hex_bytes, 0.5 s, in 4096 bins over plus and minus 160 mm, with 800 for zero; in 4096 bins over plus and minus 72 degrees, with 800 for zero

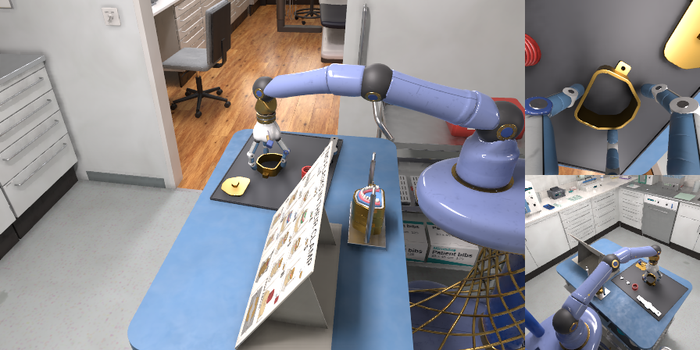R -11 744 1151, 0 100 1, -91 0 41, 91, tips 0 -53 147, 46 27 147, -46 27 147. Base. Camera 779, -2 57 82, 100 4 0

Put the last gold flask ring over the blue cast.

8007FD8278008008006D780084A8017CC7D58018307E7802800800800
